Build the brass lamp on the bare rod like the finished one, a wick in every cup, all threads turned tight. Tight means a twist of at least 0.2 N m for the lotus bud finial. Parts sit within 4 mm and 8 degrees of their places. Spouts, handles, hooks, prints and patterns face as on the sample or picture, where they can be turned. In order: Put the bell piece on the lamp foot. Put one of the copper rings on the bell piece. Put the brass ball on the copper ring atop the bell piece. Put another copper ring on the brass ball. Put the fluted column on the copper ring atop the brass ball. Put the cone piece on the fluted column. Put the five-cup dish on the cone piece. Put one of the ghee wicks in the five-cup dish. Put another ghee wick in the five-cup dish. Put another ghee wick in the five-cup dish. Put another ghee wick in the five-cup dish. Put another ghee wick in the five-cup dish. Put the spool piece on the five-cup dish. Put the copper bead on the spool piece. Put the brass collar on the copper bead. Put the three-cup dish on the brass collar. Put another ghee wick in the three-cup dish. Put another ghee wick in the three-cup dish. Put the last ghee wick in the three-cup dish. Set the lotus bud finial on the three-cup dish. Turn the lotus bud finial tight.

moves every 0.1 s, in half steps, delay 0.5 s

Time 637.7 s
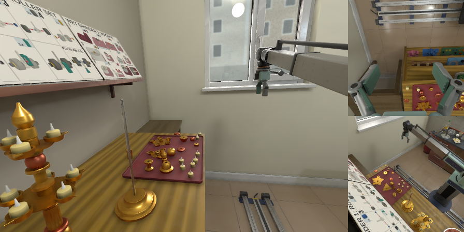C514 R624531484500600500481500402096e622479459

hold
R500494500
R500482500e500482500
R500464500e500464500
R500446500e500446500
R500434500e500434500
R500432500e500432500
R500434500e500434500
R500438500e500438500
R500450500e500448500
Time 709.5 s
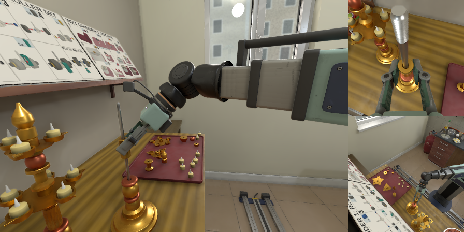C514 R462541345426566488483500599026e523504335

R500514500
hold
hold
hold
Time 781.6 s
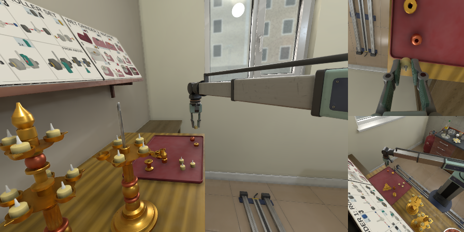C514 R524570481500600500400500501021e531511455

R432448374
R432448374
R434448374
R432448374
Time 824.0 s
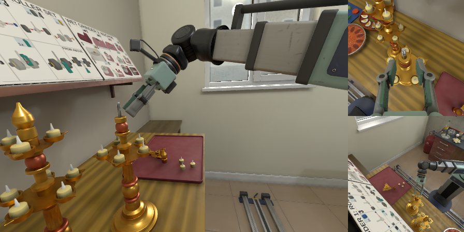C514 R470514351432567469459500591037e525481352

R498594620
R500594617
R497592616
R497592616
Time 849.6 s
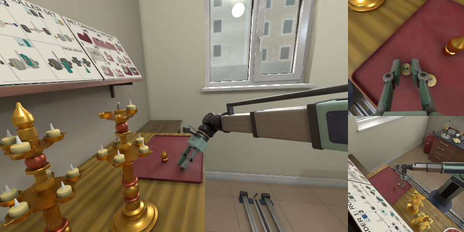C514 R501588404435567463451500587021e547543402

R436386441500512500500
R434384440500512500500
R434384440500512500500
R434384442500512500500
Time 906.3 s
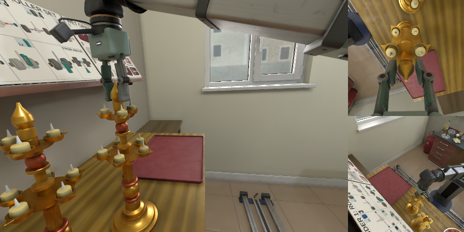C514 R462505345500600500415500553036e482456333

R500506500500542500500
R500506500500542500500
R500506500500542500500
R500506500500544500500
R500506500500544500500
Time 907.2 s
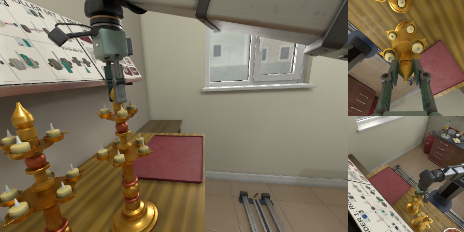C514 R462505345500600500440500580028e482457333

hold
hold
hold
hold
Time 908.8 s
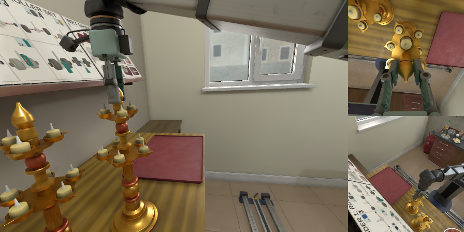C514 R462505345500600500506500600028e482457333

R500496500500502500517
hold
hold
hold
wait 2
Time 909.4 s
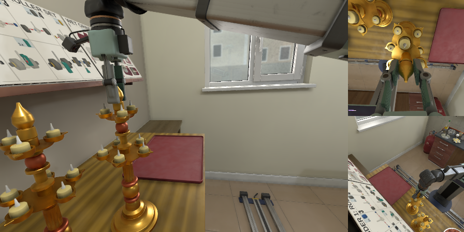C514 R462505345500600500509500600028e482457333

R500498500
R500490500
R500478500
R502458501
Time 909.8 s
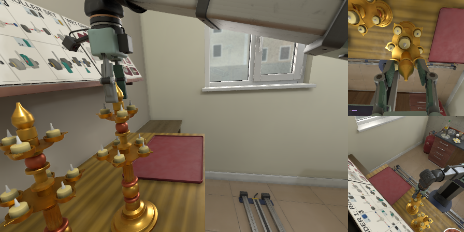C514 R462505345500600500509500600045e482456333

R503442505500500500540
R511440522500500500540
R524448541500500500540
R542468570500500500540
R556486594500500500531
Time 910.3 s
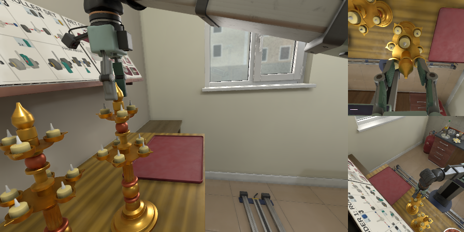C514 R462502345500600500509500600045e482454333

R565498608
R569504613
R570504617
R570504619500500498500
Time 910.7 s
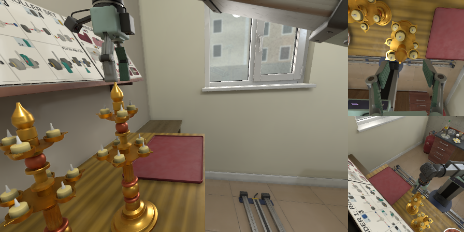C514 R465493350499600500509500600087e485446338

R572504620
R572506620
R570506617
R566506612
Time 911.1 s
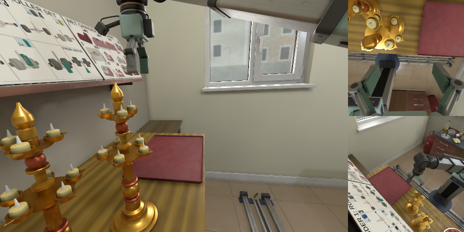C514 R475493368499600500509500600096e494446354

R553504590
R541504566
R524502538
hold
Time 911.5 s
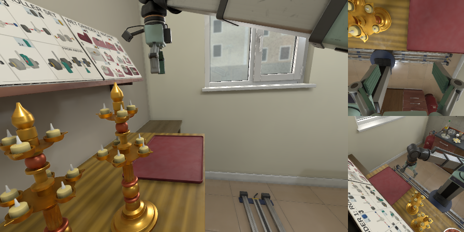C514 R487494388500600499509501600096e503446371

hold
hold
hold
hold
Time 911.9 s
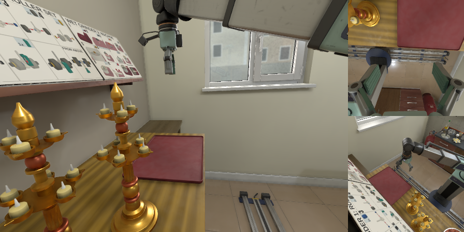C514 R494495400500600499509501600096e509447382

hold
hold
hold
hold
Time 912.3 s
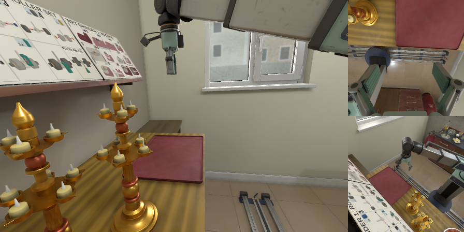C514 R495495401500600500509500600096e509447383

hold
hold
hold
hold
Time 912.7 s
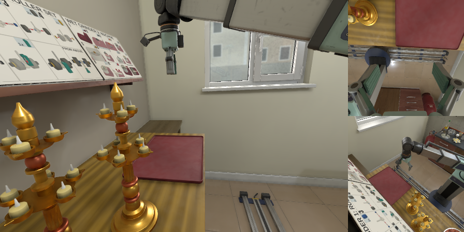C514 R495495401500600500509500600096e509447383

hold
hold
hold
hold
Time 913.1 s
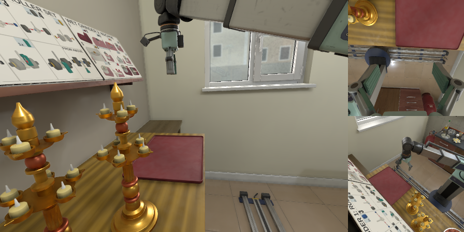C514 R495495401500600500509500600096e509447383

done
